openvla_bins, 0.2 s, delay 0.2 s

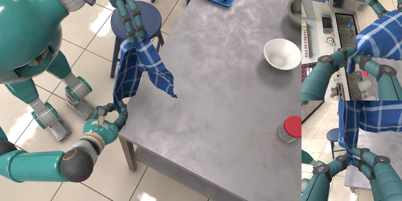R -97 19 815, 28 -54 80, 95 29 -14, 0, tips 0 -6 146, 12 6 147, -12 3 148. L -36 -156 683, 38 93 2, -18 5 98, 0, tips 0 11 144, 12 0 147, -12 -12 144. Camera 1723, 0 -41 -91

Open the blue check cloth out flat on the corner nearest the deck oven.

128 128 128 128 128 128 0 128 128 128 128 128 128 128 128 128 128 128 128 128 128 128 0 128 128 128 128 128 128 128 128 128
